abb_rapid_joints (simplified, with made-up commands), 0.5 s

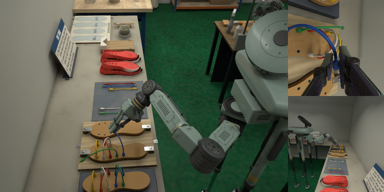R joints -55 109 74 122 -67 -92 15, 768 -12 160, 70 25 -67, 69 0 72, 10. Torso joints 604. Base. Camera 736 752 1027, -9 -74 -66, -99 10 3
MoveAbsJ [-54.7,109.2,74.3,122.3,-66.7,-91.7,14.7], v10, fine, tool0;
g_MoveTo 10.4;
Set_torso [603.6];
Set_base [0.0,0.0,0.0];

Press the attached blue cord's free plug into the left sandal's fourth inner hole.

MoveAbsJ [-55.3,109.3,81.7,132.3,-51.8,-91.9,52.1], v80, fine, tool0;
g_MoveTo 0.0;
Set_base [0.0,-0.1,0.0];
